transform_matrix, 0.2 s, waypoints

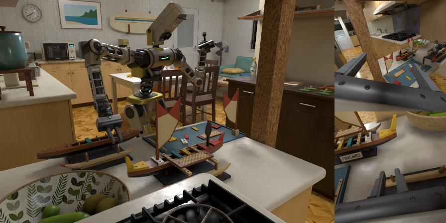R 301 -640 846, 76 -30 -57, -37 -93 0, 23. L 310 239 1211, 57 -82 -7, -77 -50 -38, 110. Base. Camera 1042 -1322 1276, -54 79 -29, 82 57 0
right matrix: 0.527 -0.371 0.765 0.301 -0.212 -0.929 -0.304 -0.640 0.823 -0.001 -0.568 0.846; gripper: 0.023
left matrix: -0.280 -0.775 0.567 0.310 -0.271 -0.503 -0.821 0.239 0.921 -0.384 -0.070 1.211; gripper: 0.110
base: 0.000 0.000 0.000

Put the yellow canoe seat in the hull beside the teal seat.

right matrix: 0.455 -0.378 0.806 0.325 -0.218 -0.925 -0.310 -0.628 0.863 -0.034 -0.503 0.856
left matrix: -0.280 -0.775 0.567 0.311 -0.272 -0.503 -0.821 0.238 0.921 -0.384 -0.070 1.211
